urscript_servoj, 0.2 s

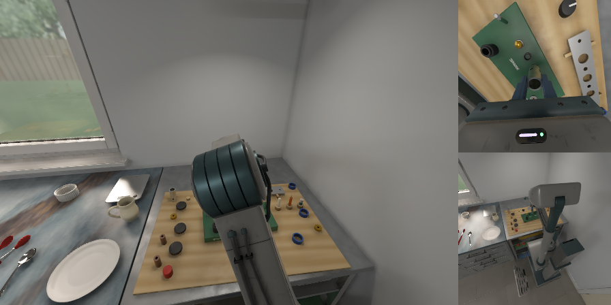R joints -43 26 -52 102 23 62 96, 539 25 1027, 1 0 -100, 92 -40 1, 29. Torso joints 500. Base. Camera 14 137 1539, 87 -13 -48, -14 -99 0
servoj([-0.7433, 0.4612, -0.9010, 1.7854, 0.4051, 1.0824, 1.6801])
rq_move(188)
set_torso([0.500])
set_base([0.000, 0.000, 0.0000])

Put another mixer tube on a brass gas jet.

servoj([-0.7282, 0.4829, -0.8867, 1.7960, 0.4248, 1.0625, 1.6724])
rq_move(255)
